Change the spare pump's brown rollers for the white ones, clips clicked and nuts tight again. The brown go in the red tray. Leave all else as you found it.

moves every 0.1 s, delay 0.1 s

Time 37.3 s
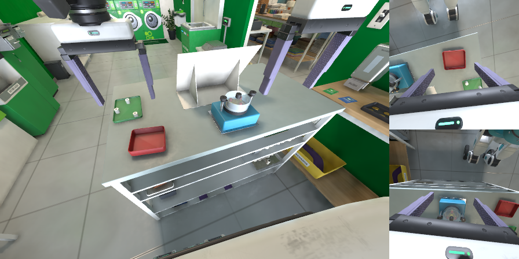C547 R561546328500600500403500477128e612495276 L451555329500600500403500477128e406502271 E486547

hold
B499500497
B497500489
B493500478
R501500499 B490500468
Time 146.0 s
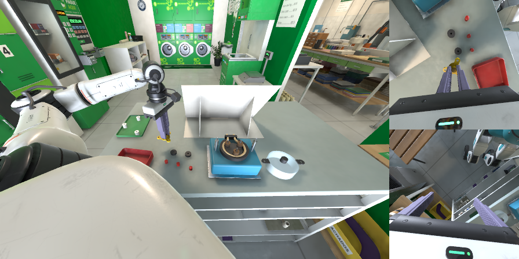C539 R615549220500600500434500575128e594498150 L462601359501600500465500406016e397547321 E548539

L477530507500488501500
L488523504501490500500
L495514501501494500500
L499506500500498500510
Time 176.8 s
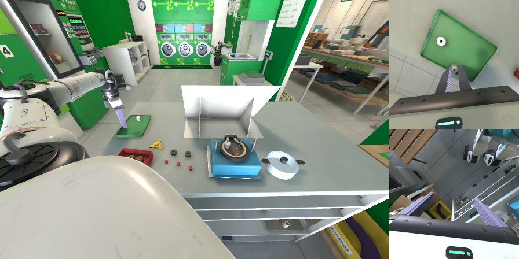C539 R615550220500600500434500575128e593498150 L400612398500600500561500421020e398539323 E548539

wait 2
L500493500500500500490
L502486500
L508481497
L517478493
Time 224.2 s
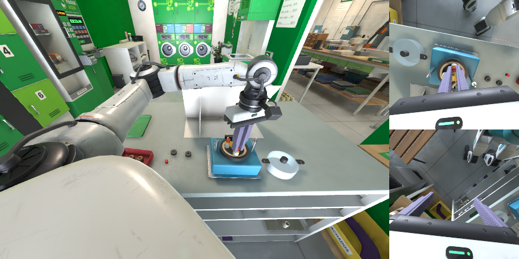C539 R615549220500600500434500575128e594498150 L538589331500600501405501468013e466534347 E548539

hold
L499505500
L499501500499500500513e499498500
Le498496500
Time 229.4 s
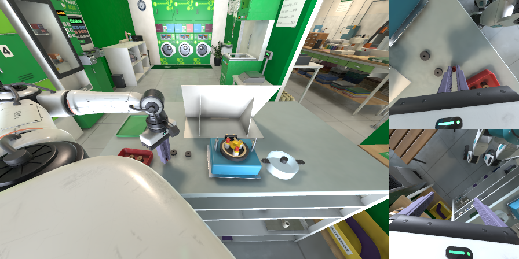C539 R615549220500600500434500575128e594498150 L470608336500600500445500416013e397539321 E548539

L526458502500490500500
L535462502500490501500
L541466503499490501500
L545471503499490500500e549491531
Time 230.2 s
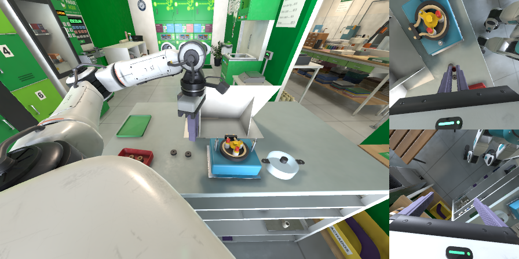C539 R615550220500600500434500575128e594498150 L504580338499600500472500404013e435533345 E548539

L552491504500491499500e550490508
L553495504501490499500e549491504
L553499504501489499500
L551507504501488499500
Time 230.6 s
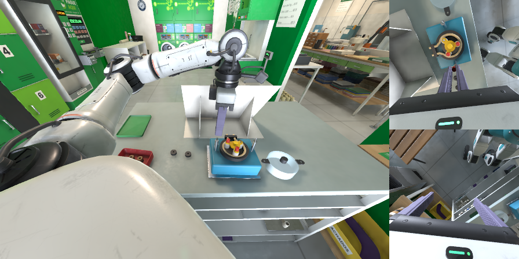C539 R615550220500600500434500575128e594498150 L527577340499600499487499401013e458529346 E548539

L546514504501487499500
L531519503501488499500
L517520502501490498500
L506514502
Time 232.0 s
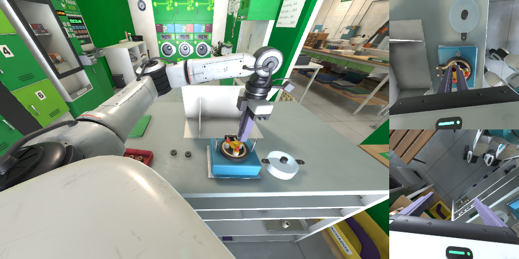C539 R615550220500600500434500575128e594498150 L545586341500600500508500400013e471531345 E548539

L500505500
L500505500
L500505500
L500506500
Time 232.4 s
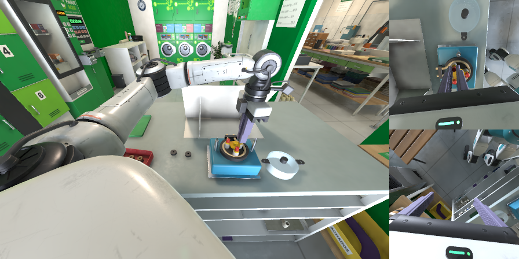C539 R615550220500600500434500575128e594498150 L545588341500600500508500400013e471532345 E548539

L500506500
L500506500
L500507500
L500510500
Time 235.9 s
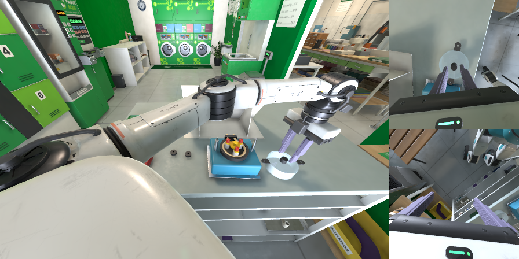C539 R615550220500600500434500575128e594498150 L587598329500600500529500404038e512535322 E548539

L500513501
L500515501
L500513500500500500476
L500508500
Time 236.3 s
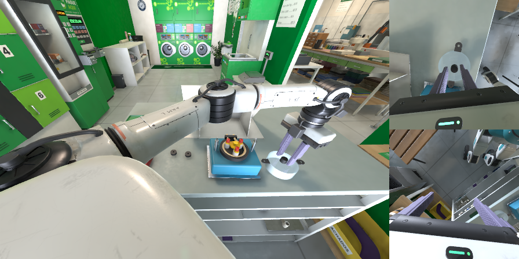C539 R615550220500600500434500575128e594498150 L587604329500600500529500404038e512538322 E548539

L500504500
hold
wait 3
L500497500
L500492500
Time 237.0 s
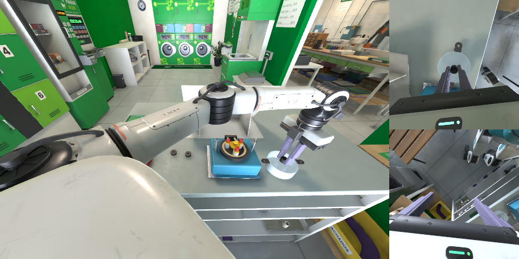C539 R615550220500600500434500575128e594499150 L587605329500600500529500404022e512539322 E548539

L500479500
L498467500
L495458500
L492453501
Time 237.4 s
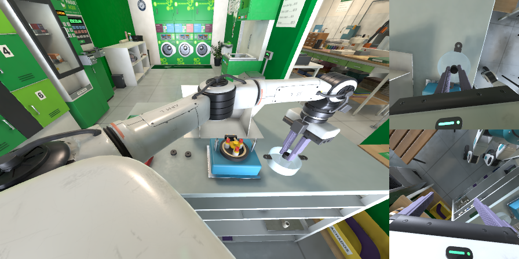C539 R615550220500600500434500575128e594498150 L586594329500600500529500404022e511532322 E548539

L487452503
L481454503
L474459504
L468464505
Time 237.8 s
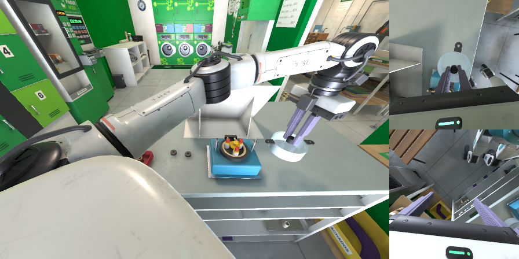C539 R615550220500600500434500575128e593498150 L580574330500600500529500404022e505522326 E548539

L461472507e464482521
L456481507e456478521
L452492507e452484521
L451501507499499501500e452496520
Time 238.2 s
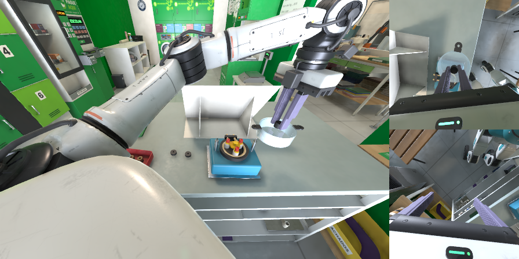C539 R615550220500600500434500575128e594499150 L562563334501600501528501404022e486515336 E548539

L453512508
L457520507
L467525505
L478528503
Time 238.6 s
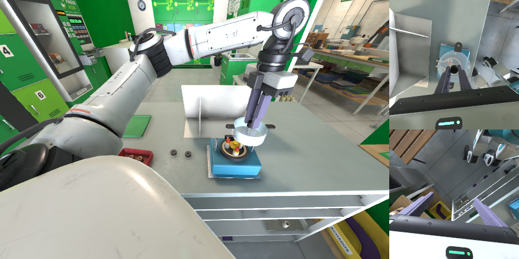C539 R615549220500600500434500575128e594498150 L542568337501600500529500404022e468519343 E548539

L490524502
L497518501
L500510500
L500504500
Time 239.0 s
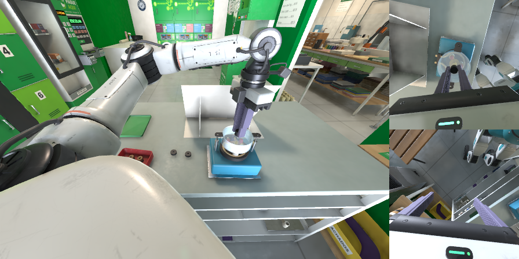C539 R615549220500600500434500575128e593498150 L538578338500600500529500404022e465523345 E548539

hold
hold
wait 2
L500501500
L500502500
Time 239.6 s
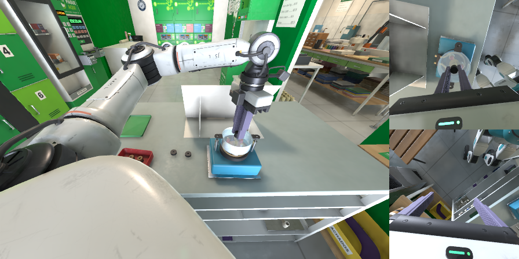C539 R615549220500600500434500575128e593498150 L538579338500600500529500404022e465523345 E548539

L500504500
L500505500
L500506500
L500505500
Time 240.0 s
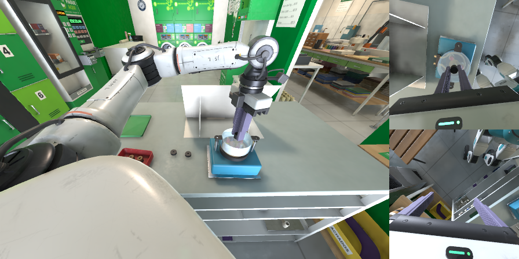C539 R615549220500600500434500575128e593498150 L538581338500600500529500404022e464524345 E548539

L500505500
L499505500
L499504500
L500502500500500500516
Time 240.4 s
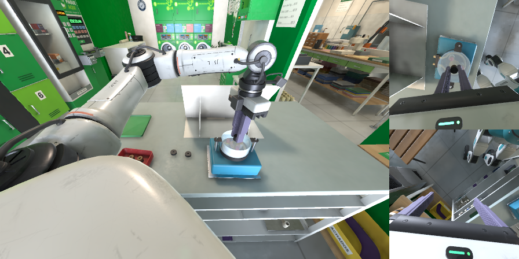C539 R615549220500600500434500575128e593498150 L538583338500600500529500404022e464525345 E548539

L500501500
hold
hold
hold
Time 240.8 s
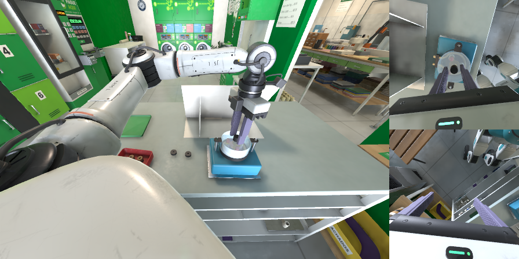C539 R615549220500600500434500575128e594498150 L538583338500600500529500404038e464525345 E548539

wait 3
L500498500
L500495500500499500500
L498491500500495500500
L494487501500491500500
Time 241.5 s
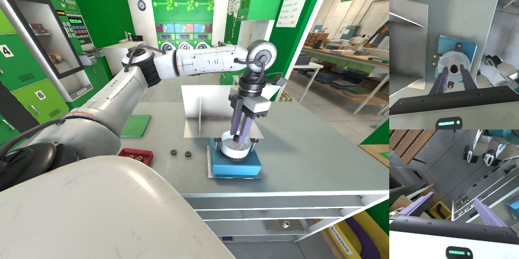C539 R615549220500600500434500575128e593498150 L538581337500600500532500405038e464524345 E548539

L485485503500487500500
L475485504500484500500
L465490505500483500500
L459495507500483500500
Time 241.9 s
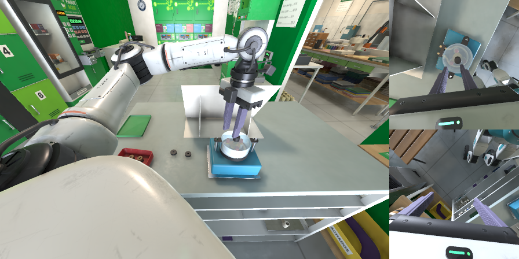C539 R615549220500600500434500575128e593498150 L528575339500600500553500415038e454523346 E548539

L454503508500483501500
L453511508500484501500e453508494
L455519507500484500500
L458526506499484500500
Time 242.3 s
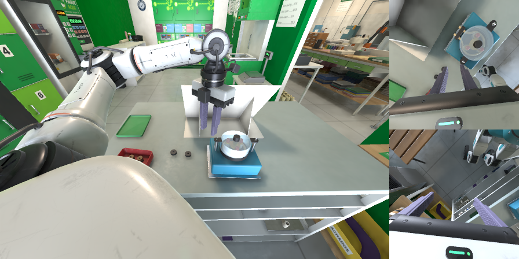C539 R615549220500600500434500575128e593498150 L507579343501600501573500431038e433527343 E548539

L464534506499485501500
L471539505500486501500
L479542503500487501500
L486543502500489501500
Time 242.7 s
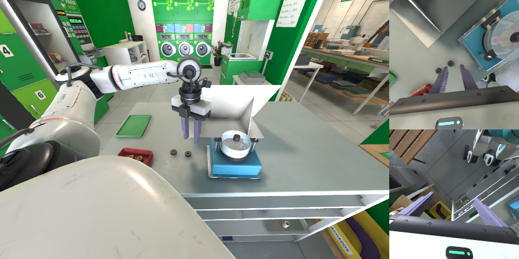C539 R615549220500600500434500575128e594498150 L494596345500600500586500449038e420535339 E548539

L492537502500492500500
L497528501500494500500
L499516500
L500506500
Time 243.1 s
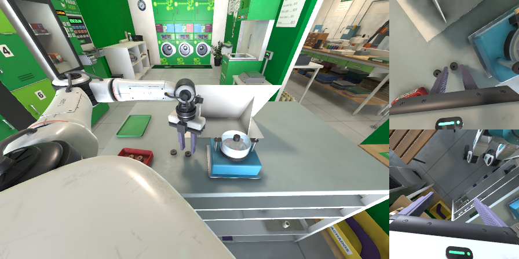C539 R615549220500600500434500575128e593498150 L492609345500600500591500457038e418538338 E548539

L500502500
hold
hold
hold
L500505500
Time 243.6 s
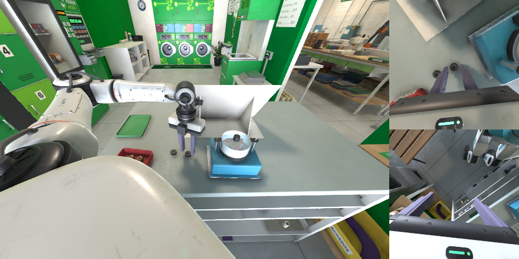C539 R615549220500600500434500575128e593498150 L492609345500600500590500457038e418538338 E548539

L500510500
L500511500
L500510500500500500479
L500507500
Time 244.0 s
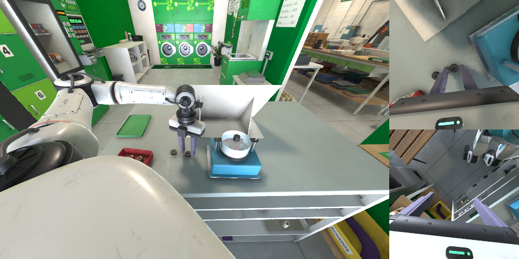C539 R615549220500600500434500575128e593498150 L492613345500600500590500457038e418538338 E548539

L500503500
L500501500
hold
hold
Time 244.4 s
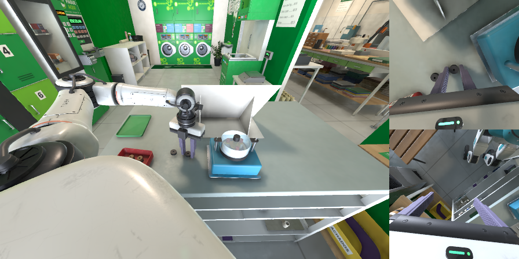C539 R615549220500600500434500575128e593498150 L492615345500600500590500457026e418539338 E548539

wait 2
L500496500
L500490500500499500500
L502478500500496500500
L505466499500492500500
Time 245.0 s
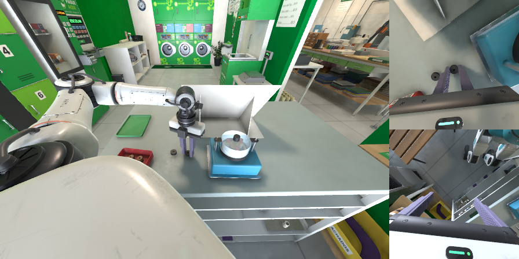C539 R615549220500600500434500575128e593498150 L492611345500600500591500459026e418538338 E548539

L510457497500489500500e510487504
L517453496500488500500
L524454494500487501500
L530458492499485501500
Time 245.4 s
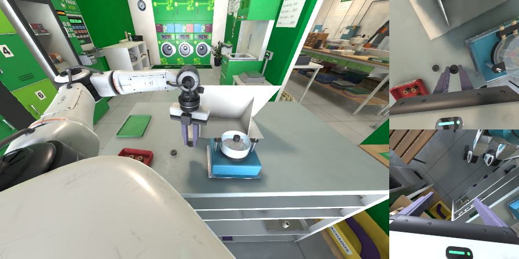C539 R615549220500600500434500575128e594498150 L498592344500600500597500475026e425532341 E548539

L536462491500484500500
L538469491500483500500
L535481492500483500500
L529493493500483499500
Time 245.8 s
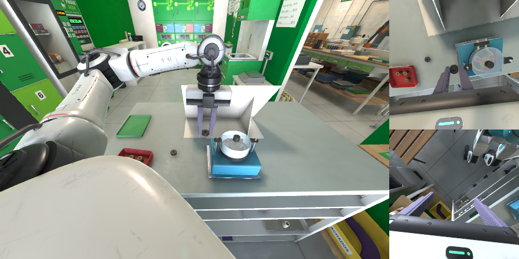C539 R615550220500600500434500575128e593498150 L513577340499600500600501500026e442524345 E548539

L518502495500486499500
L508508498500490500500e506497500
L503508500500495500500
L501503500500498499500
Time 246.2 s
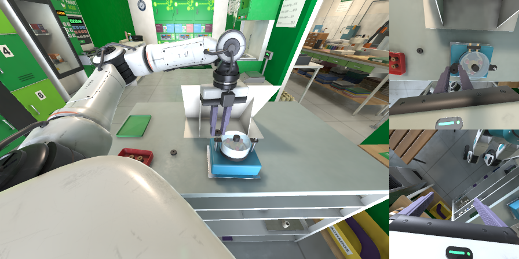C539 R615549220500600500434500575128e593498150 L520578338499600500598501518026e447523345 E548539

L500502500
hold
hold
hold
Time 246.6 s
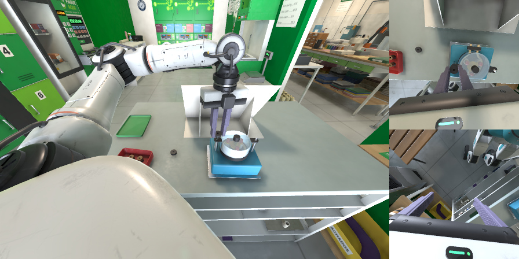C539 R615549220500600500434500575128e593498150 L520579338500600500598500519026e446523345 E548539

L500501499
hold
L500503499
L500505500
L500506500
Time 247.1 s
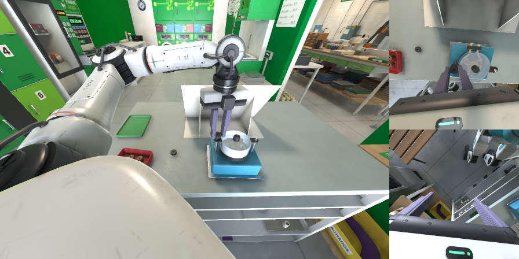C539 R615549220500600500434500575128e593498150 L520580338500600500598500519026e446523345 E548539

L500505500
L500505500
L500504500
hold
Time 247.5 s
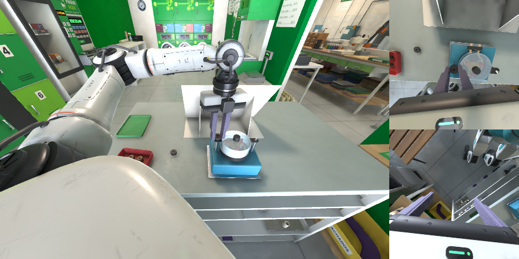C539 R615549220500600500434500575128e594498150 L520582338500600500598500519026e446524345 E548539

hold
L500501500500507500500
L500500500500515500500
L500500500500524500500
L500500500500534500500
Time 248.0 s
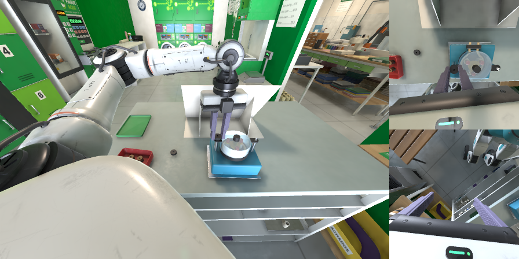C539 R615549220500600500434500575128e593498150 L520582338500600500600500504026e446525345 E548539

L500500500500543500500
L500500500500549500500
L500500500500552500500e500500500
L500500500500553500500
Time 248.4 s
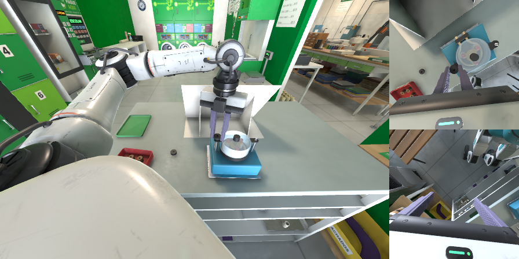C539 R615549220500600500434500575128e593498150 L520582338500600500580500440026e447526346 E548539

L500500500500553500500
L500500500500553500500
L500500500500553500500
L500500500500552500500e500500500
